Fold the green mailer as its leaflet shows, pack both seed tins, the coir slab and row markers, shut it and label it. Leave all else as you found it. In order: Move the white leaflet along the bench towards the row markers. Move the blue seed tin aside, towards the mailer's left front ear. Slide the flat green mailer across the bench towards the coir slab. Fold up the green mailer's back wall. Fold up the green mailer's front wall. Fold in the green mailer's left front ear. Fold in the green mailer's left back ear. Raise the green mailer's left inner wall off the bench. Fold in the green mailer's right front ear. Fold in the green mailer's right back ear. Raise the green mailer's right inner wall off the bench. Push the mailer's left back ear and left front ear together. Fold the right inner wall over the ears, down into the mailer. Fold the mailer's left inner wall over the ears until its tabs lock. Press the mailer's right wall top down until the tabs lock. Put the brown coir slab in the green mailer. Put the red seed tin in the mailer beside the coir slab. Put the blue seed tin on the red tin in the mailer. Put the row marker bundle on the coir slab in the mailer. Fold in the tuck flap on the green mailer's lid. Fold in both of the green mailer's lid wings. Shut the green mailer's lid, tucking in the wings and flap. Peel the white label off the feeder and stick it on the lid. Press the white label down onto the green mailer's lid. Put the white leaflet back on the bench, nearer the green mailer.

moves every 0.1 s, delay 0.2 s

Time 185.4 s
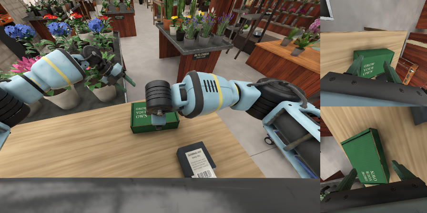C549 R498601321498593537503537407100e574553305 L460595365559581503581441506059e392551293 E500550

B466489431
B466489431
B469490435
B473491442
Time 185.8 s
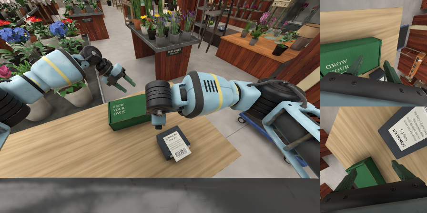C549 R498601321497593537503537407100e573553307 L460595365558581503581442506059e391551293 E500550

B477492453
B483494465
B491497480
hold
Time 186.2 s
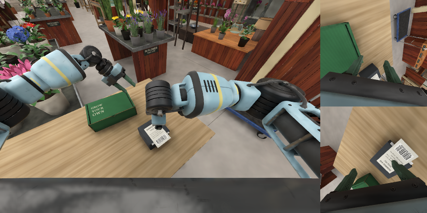C549 R498601322497593537503537407100e574553305 L460595366558581503581442506059e393551294 E500550

hold
hold
hold
hold
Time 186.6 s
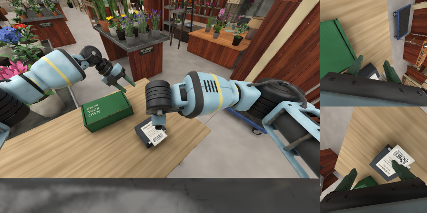C549 R498601321497593537503537407100e576553302 L460595365558581503581442506059e395551294 E500550

hold
hold
R502505493506491506476
R505509485513482513460
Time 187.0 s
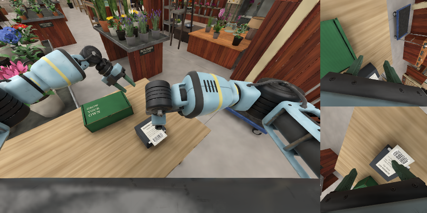C549 R498601321497593537503537407100e576553303 L460595366558581503581442506059e394551294 E500550

R506511481516478516460
R503512480516476517460
R501513479516476517473
R501513479516477516479
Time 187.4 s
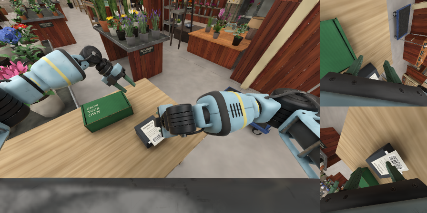C549 R499605315469581549517556419062e590558299 L460595366558581503581442505059e394551294 E500550

R502509484511484511500
R502505490506490507500
R499503493504493505500e515528475
R501504494504494504500e514546463
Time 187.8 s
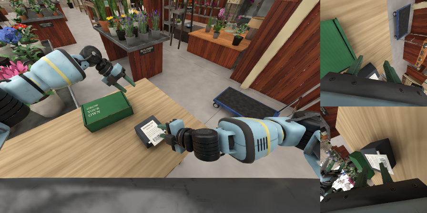C549 R500609307440562550525574438034e608568286 L460595366558581503581442505059e394551294 E500550

R504505495504494504500e512540463
R504504495504494504500e511526469
R502503495504494505500e509517475
R502504494506492506500e512512473
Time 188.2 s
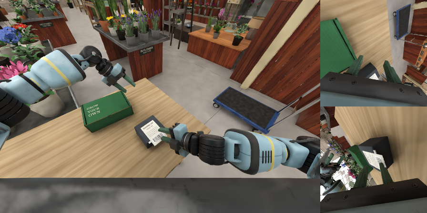C549 R500610304431555548526580445034e614582273 L460595365558581503581442506059e394551294 E500550

R506507489510487509500e520507466
R510509484513482513500e525497465
R512510481513479514500e523488476
R512508482513480514500
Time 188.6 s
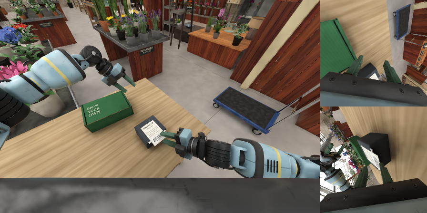C549 R503613300418541541524588460034e621588260 L460595366558581503581442506059e394551294 E500550

R509505489510487511500
R504501496504494505500
hold
hold
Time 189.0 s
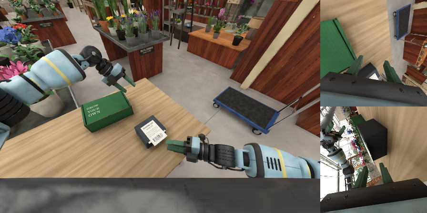C549 R507615293405519525515597480034e628581254 L460595365558581503581442506059e394551294 E500550

R492503505500500499497
R485506510500500499495
R485505512
R488503512
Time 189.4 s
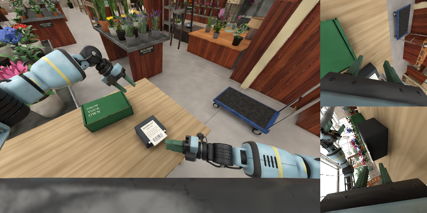C549 R505616295405520524515597480028e627581257 L460595366558581503581442505059e394551294 E500550

R490502512
R491501510500499500500
R494500506
R498500503500500500497
